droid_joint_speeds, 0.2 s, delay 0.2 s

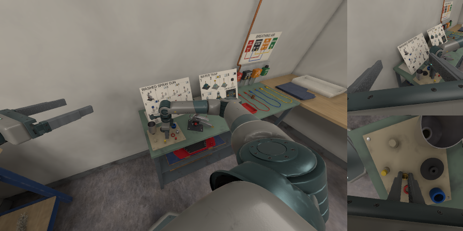R joints 55 51 -72 104 -113 86 0, 554 -318 14, -1 0 -100, 77 -64 -1, 15. L joints 46 25 -18 132 -115 77 12, 582 37 435, 50 -82 -28, -84 -53 6, 128. Torso joints 745. Camera 122 -51 687, 58 -44 -68, -60 -80 0

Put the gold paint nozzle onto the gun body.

[0.11, 0.06, 0.04, 0.11, 0.12, 0.12, -0.11, 1.00, 0.00, 0.00, 0.00, 0.00, 0.00, 0.00, 0.00, 0.00, 0.000]
